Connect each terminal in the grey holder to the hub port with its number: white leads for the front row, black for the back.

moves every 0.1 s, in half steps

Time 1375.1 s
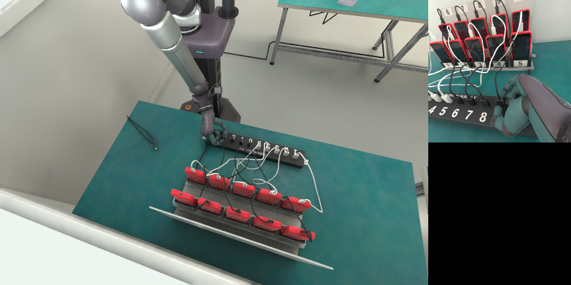C563 R499677344565571471460499408007t518531606i518563608m506543573r490541563l479539558e454560375

R493464502501486498500r500500502l500500502
R493464502501484498500m500500501
R496474502r500499501
R496484502r500499501
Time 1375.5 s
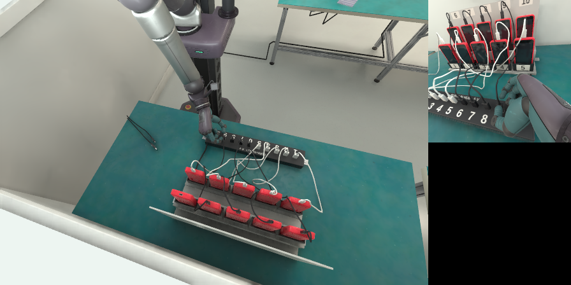C563 R498673345567570476466500406007t517532606i518563608m506543574r490540565l479539560e451554378

hold
R499496502500498500500
hold
hold
R499496502
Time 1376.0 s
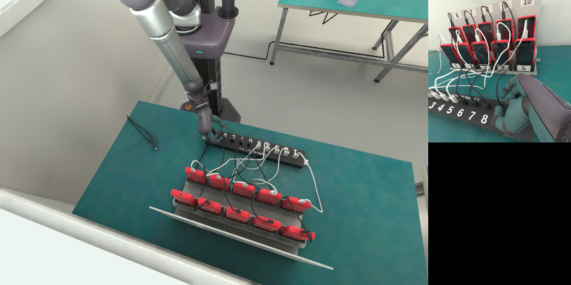C563 R498672345567570477467500405006t517532606i518563608m506543574r490540566l479539560e450553379

Rt500504500i500495500
hold
R498496503i500495500
Ri500496500
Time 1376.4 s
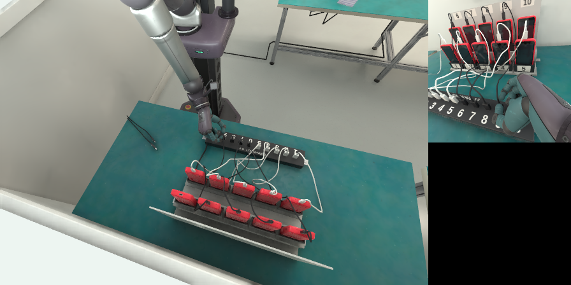C563 R498672345567570477467500405000t517535606i518558608m506543574r490540566l479539560e450553379

Rt500501501
Rt500502501
Rt500499500i500498499
Rt501503497i501495497m500500498r500501498l500500498
R499500502t500500499i500498499m500501500r499500500l501500500
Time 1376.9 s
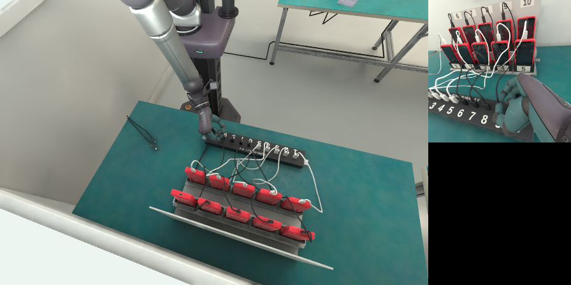C563 R498672345567570477467500405000t518537605i519554607m506543573r490541565l479539559e450553379

R499504502t501503498i501497498m500500499r500500499l500500499
R499506502t500500501i500503501m500500502r500500501l500500501
R499508502r500500501
R500508503m500500501
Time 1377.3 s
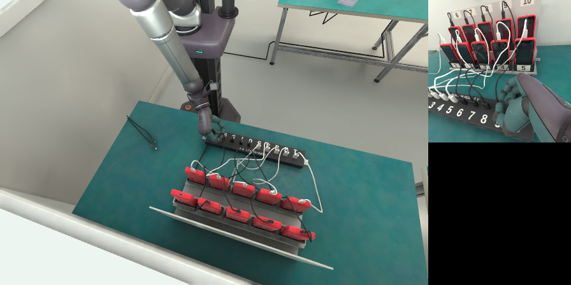C563 R498673345567570477467500405000t518538606i519556607m506543574r490540566l479539560e450554378

R500510503i499501501
R500510503
R498510503
R498510503t499500501
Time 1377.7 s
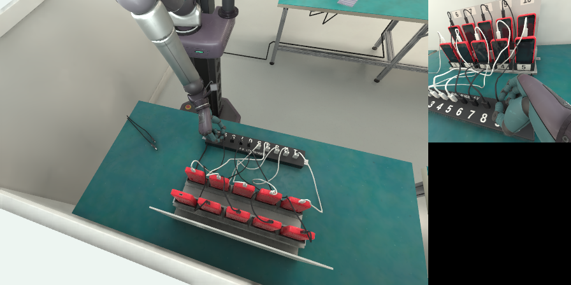C563 R498674345567570477467500405000t519538605i518557608m506543574r490540566l479539560e450555378

R498512503
R500512503t497499502
R500512503t498499501i501497498
R502512504502500501500t498501500i501494497m500500498r500500498l500500498
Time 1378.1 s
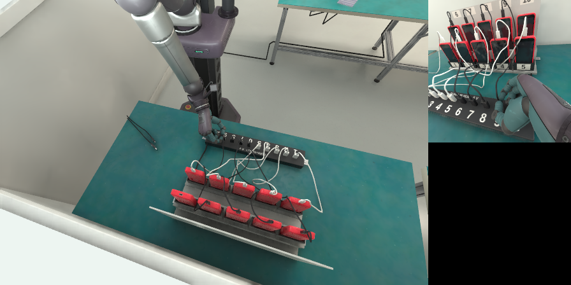C563 R498674345567570476467500405000t521540604i519558608m506543574r490540566l479539560e450556377

Rt498503499i502492496m500500497r500500497l501500497
Rt498505499i502491496m500500497r500500497
R499508504m500500497r500500497l501501497
Rt497504499m500500497r500500497
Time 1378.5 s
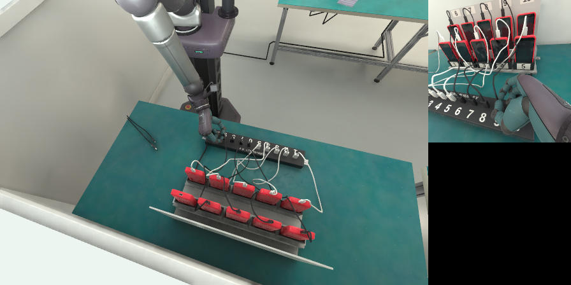C563 R498675345567571477467500406000t522541603i520556608m506544570r490540562l479540556e450556377

Ri500493496m500500497r500500497l500500498
Rt496502500i499494497m500500497r500500497l500500498
Ri500495497m500500497l500500498
Rt497501501m500500497r500501497l500501498
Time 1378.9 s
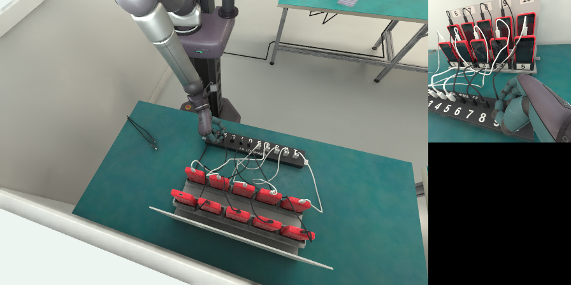C563 R498675345567571477467500406000t521541603i519556608m506544566r490540559l479540553e450556377

Rt497500501i501496498m500500497l500501498
hold
R502506504m500501498r500501499l500501499
Rr500502499
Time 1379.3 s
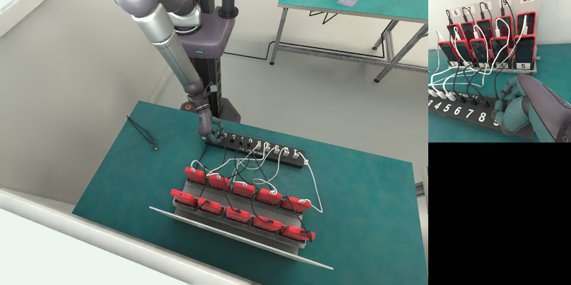C563 R498675345567571477467500406000t521541603i519556608m506544563r490541557l478541551e450556377

hold
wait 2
R502506504
R505506504m500500501r499500501
R506508502
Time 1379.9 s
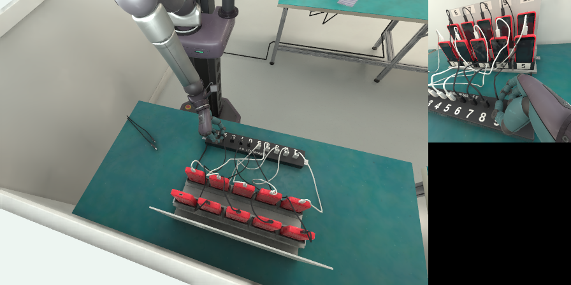C563 R498675345567571477467500406000t521541603i519556608m506545563r490543556l478541551e450556377

R506508502l501500501
R504508505i500497498
R501510506
hold
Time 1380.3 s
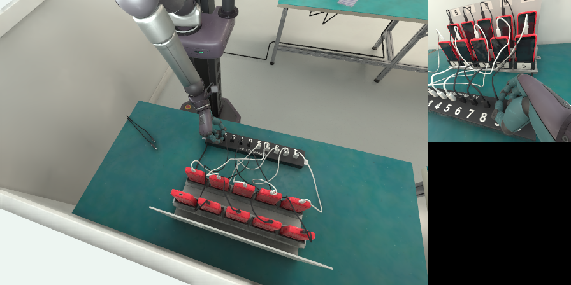C563 R499675345567571477467500406000t521541603i519556607m506545564r490543557l479541552e451557376

R502510504i501496498
Rt497501501i501495498r500500499l500500499
Rt497502501i501494498m500500499
R504508505i501494497
hold
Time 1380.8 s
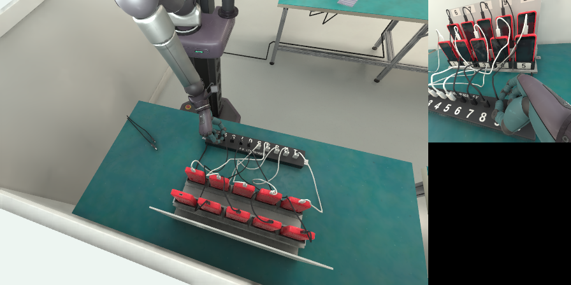C563 R499676345567571476467500406000t521541603i519556608m506545563r490542556l478541551e451557376

Rr500501499
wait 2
R502500504
R502490504t497501501i501495498
R499484504t497500501i501497498m500500502r500499502l500499501
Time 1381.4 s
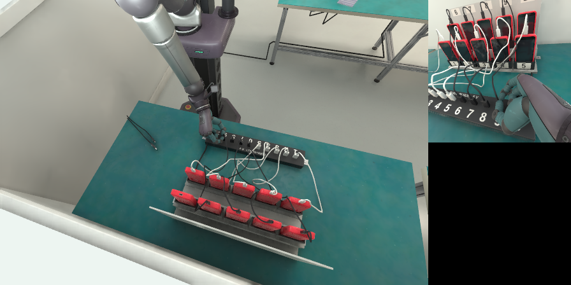C563 R499675345567571477467500406000t520541604i519556608m506545563r490543556l478541551e451557377

R496480505t497494502i499503499m500499507r500499503l501499503
R484478508t499490503i499508500m500499508r500498508l500499505
R471476513t500490503i499509501m500500506r500499505l501499504
R455474524i499506501m500501504l500499502e473472523
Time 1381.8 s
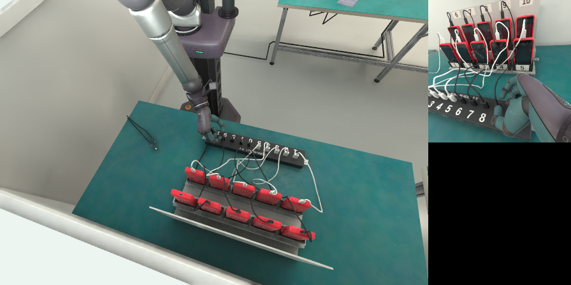C563 R496672346567571477467500405008t518531607i518563608m506544571r490541563l478540556e449553379

R446468532t500498500m500500504r500500502l500500502e467466528
R444462539l500500502e465462534
R446460540r500500502e464460536
R459470532l501500502e471470529
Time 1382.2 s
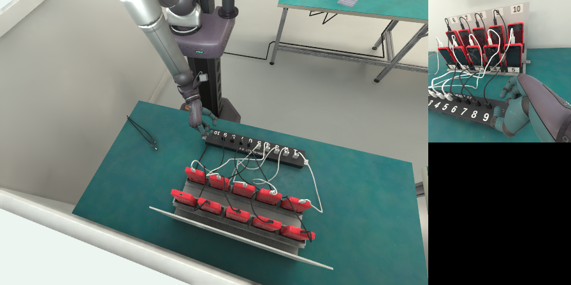C563 R488667351567571477467500406009t518530607i517565608m507543575r490541565l478540558e444548383

Rr500499501e484482518
Rr500499501
hold
Rl500499500
hold
R498496503499498502500i500499500
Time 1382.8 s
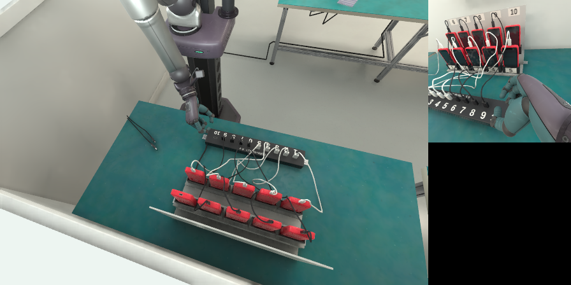C563 R486665352567571477467500405009t518530607i517565608m507543575r490540566l479539559e442545386

R494484501495488506500t500503499i501497499m500500499r500500499
R487470501492478514500t500500499i500499500m499500500r500500501
R481466499489468519500t500503499i500498499m500500499r500500499
R477468498483462523500t500500501i499500500m500500501r500500501
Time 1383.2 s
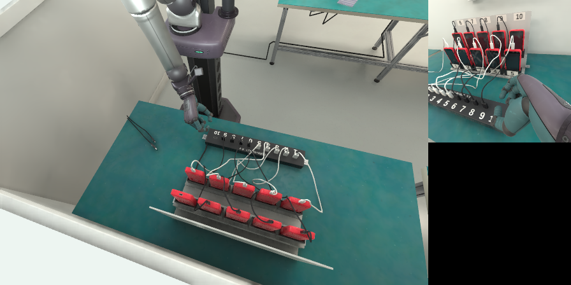C563 R485662352565574480476496403007t518531606i518563608m506543574r490540566l479539559e442542389

R472474497482458524500t500500501
R470478497479456525500
R464480498478454523500
R464482498476454522500
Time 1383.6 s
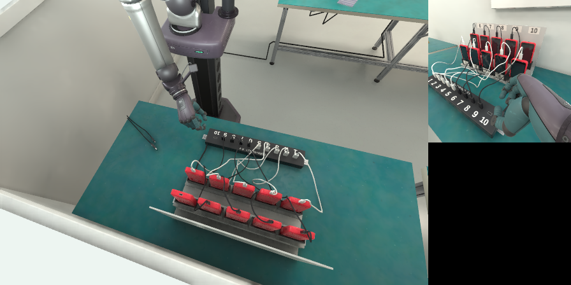C563 R481659352559580487499484401007t518531607i518563608m506543575r490540566l479539559e440537394

R460484500477454521500
R458486499476454519500
R454488498475454517500
R454490498475454517500
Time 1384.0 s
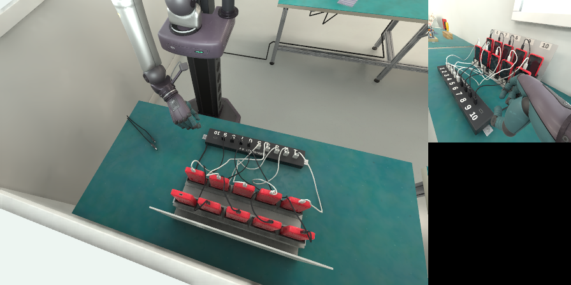C563 R475657352553584490525473407007t518531607i518563608m506543575r490540566l479539559e436536396

R451492499474454515500
R448494499474454515500
R446496500475454514500
R444498499475454514500
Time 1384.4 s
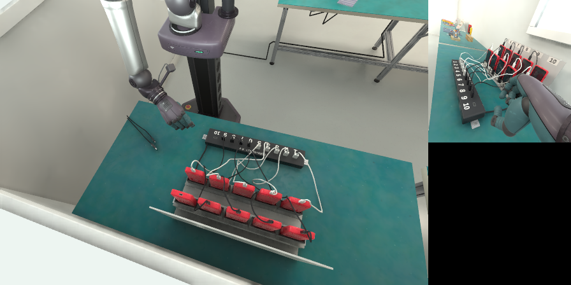C563 R467656351548587490548465420007t518531607i518563608m506543575r490540566l479539559e433537397

R444500499476452512500
R444500499476452512500
R442502497476452512500
R441504499478452513500
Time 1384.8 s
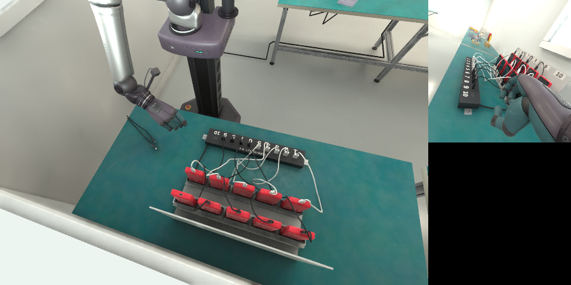C563 R458656350544589490568459439007t518531607i518563608m506543575r490540566l479539559e430540396

R441506499478452513500
R441506499478452513500
R442508497478452513500
R442508497478452513500
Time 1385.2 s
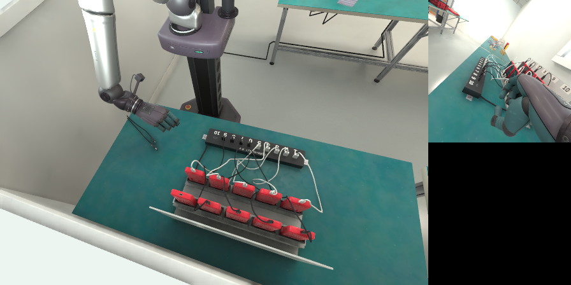C563 R449657350540591490584459464007t518531607i518563608m506543575r490540566l479539559e427544393

R444512499478452513500
R444512499478452516500
R447514498477452515500
R450514498475452517500
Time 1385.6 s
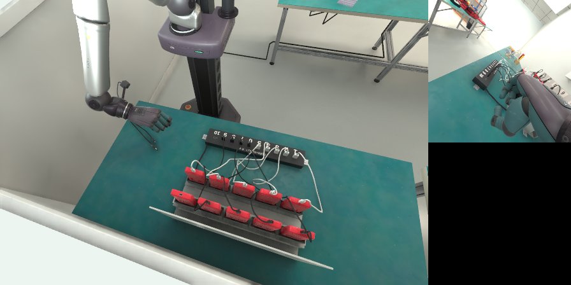C563 R441659349536593489592463491007t518531607i518563608m506543575r490540566l479539559e425548391

R453518500474454515500
R453520500474454515500
R456520500475454514500
R457522501473454513500
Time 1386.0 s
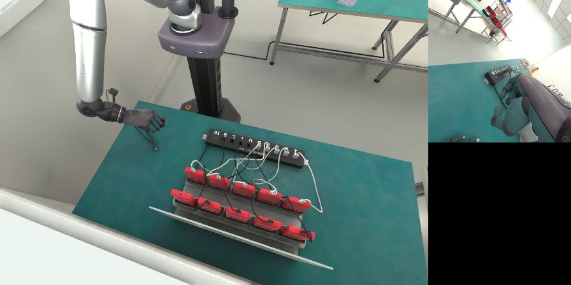C563 R433662349532594485594471518007t518531607i518563608m506543575r490540566l479539559e424551389

R463524500472454511500
R464524501470454510500
R469526502471454509500
R469530502470456507500
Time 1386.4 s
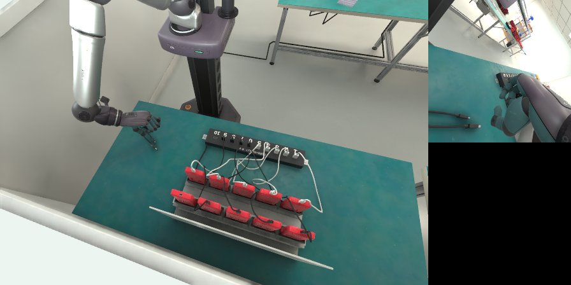C563 R428666348531592478588481544007t518531607i518563608m506543575r490540566l479539559e423555387

R472542501472460504500
R474552501475464504500
R482544501483474503500
hold
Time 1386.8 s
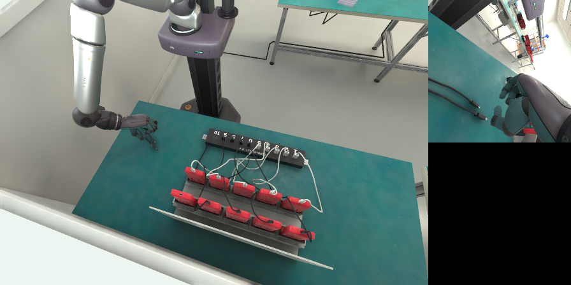C563 R424673348534590472578490562007t518531607i518563608m506543575r490540566l479539559e421560385

hold
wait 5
R502500501
hold
hold
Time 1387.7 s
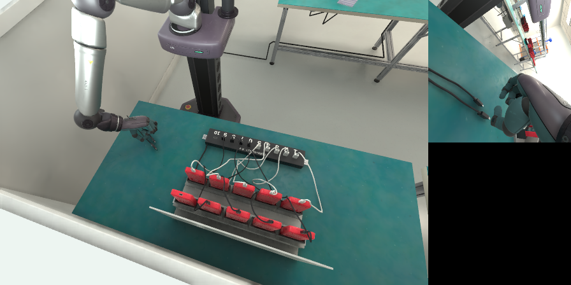C563 R423674348534590472576491565007t518531607i518563608m506543575r490540566l479539559e421561385

R501508506489504492500t500502499i500498499m500500499r500500499
R498520509479506482500t500504498i501496498m500500497r500500497l501501498
R495536514469508475500t500501499i500499499m500500499r500500499l500501500
R492546514466508472500t500499501i500500501m500500501r500500501l500500501
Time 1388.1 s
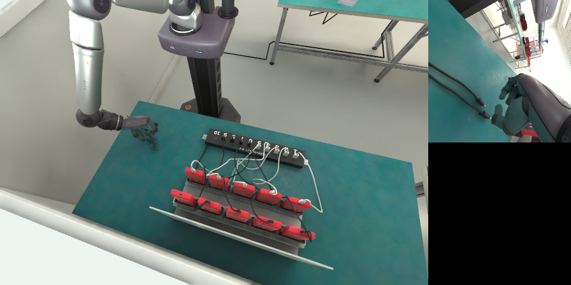C563 R423677348541583462577491563004t518533605i518561606m506543573r490540565l479539558e416563387

R492556514469508475500t500498501e427560525
R494558511474506478500
R497556508
R498546506490502493500
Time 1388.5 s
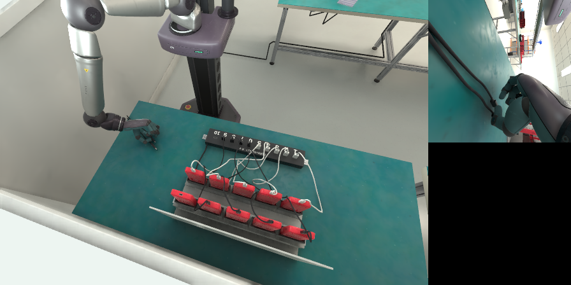C563 R423686349548573451578491562006t518532606i518562608m506543574r490540566l478539560e407572390

R500530503
hold
hold
R503506502t501504501i500495500
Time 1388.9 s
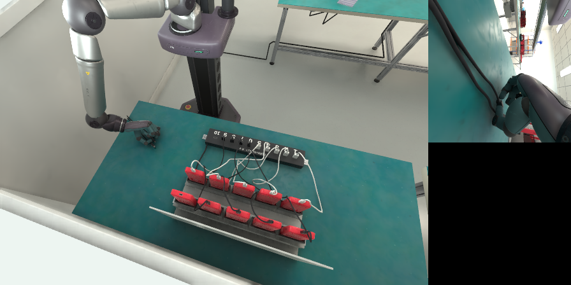C563 R422688349548572449578492562005t516532605i518562608m506543574r490540566l478539560e405575390

hold
hold
Ri501494499
Rt502503500
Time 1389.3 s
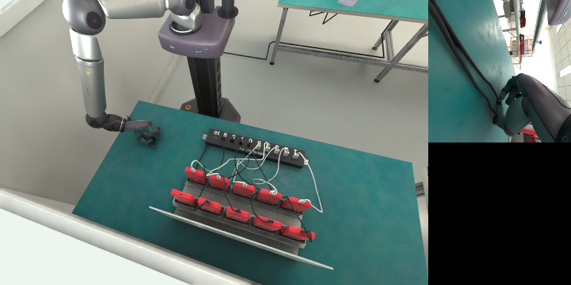C563 R423688350548572450578491562002t516534607i518560608m506543574r490540566l478539560e405575390

hold
Rt502498500i501494500
hold
hold
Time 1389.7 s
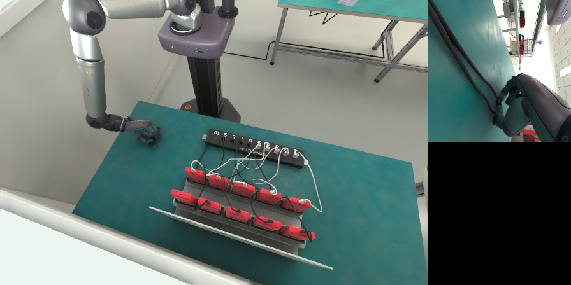C563 R423688350548572450578491562002t516533606i518558608m506543574r490540566l478539560e405575390

Ri501494499
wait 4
Ri500497499
Rt502502499m500500499r500500499l500500499
Rt502504499i501495498m500500497r500500497l501500497
Rt502504499
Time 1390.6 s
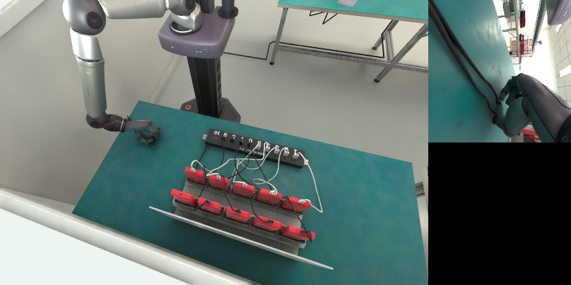C563 R423688350548572450578491562001t516535606i518557608m506543572r490540564l479539558e405575390

Rm500500497r500500497l501501497
Rm500500497r500500497l501500497
Rm500500497r500500497l500500498
Rm500500497r500500497l500500498
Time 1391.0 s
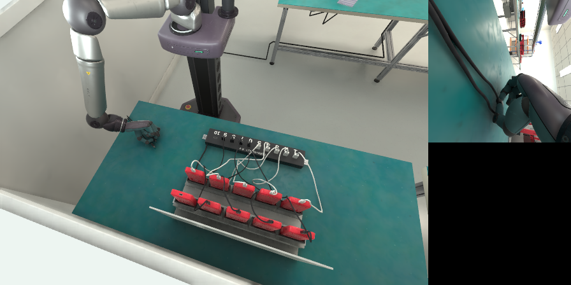C563 R423688350548572450578491562000t517536605i519557608m507543569r490540561l479539555e405575390

Rm500500497l500501498
R497504500m500500497r500501498
R497494500m500501498l500501499
R497484500m500501498r500501499l500501499
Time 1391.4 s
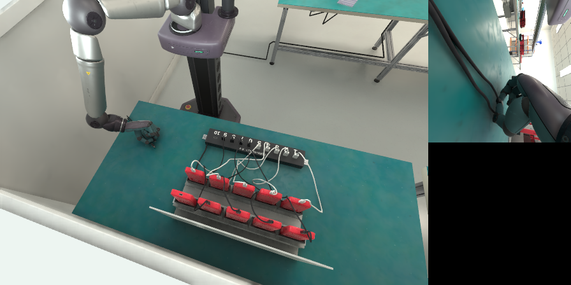C563 R423688349548572450578491562000t517536605i519555607m507544565r490540559l479540553e405575390

R499474502t501502499i501495498r500501499
R500464503i500497499
R500460503t500501500m500500501r499501500l500500501
R502458501m500500502r499501501
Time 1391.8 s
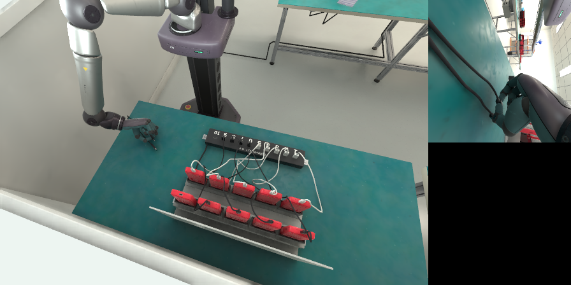C563 R423683349548572450578492562000t518536606i519554608m507544565r490541558l478541553e406571390

R502468501m500500503r500500502l500499502
hold
hold
hold
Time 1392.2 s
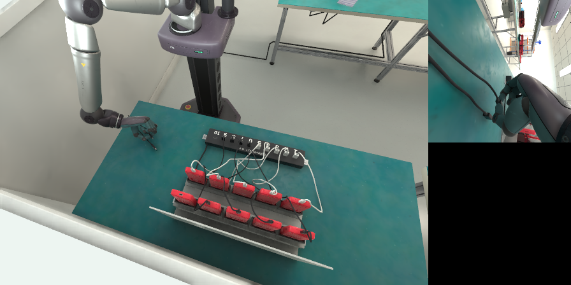C563 R423680349548572450578491562000t518536606i519554608m507544567r490541560l478540554e407568391

hold
R506470502505510504500t500502499m500500501r500500501
R512444501510520507500t500505498i501495497r499500500
R518428496514532511500t501508496i502492495m500500498r500501498l501501499e534412525
R522428491521540513500m500500497l501501498e541410525
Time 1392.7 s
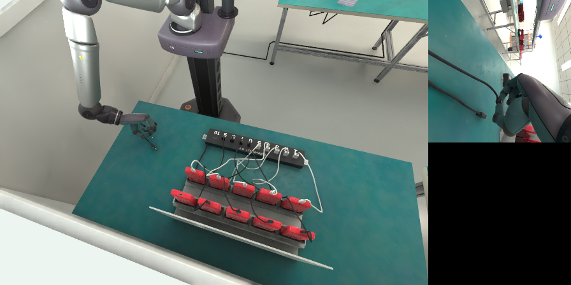C563 R424674349542575449583491556000t518536606i519554608m507544567r490541560l478540554e410561393

R523434485523544512500t501508496i501492495r500501497
R527438480526546512500m500501497l500501498
R529440474526546512500r500501498
R530442473527548510500
